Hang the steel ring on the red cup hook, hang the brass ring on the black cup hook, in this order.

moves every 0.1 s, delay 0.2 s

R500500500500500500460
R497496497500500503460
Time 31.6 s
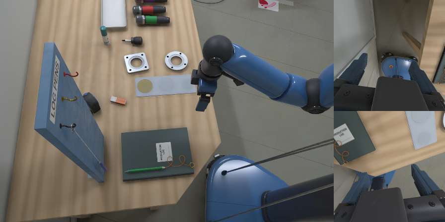C565 R540678348500600500509500600094e614644332 L483678224500600500509500600094e563629223

R492490492500499507460
R483480485499498512500
R473470477499498519460
R467463471499498524460
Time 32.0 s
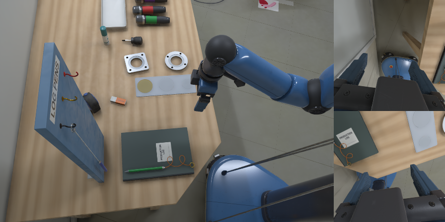C565 R536673344489599500508501600076e615644332 L483678224500600500509500600094e563629223

R464460468499497527473
R463459468499497528500
R463458468499497527500
R463458468499497527500
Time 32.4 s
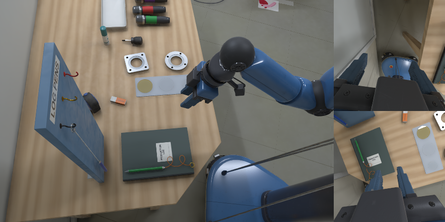C565 R520656331452588499503503600034e617644330 L483678224500600500509500600094e563629223

R463458469499497528500
R463459468498497528500
R463459468498497528500
R463459468499497528500
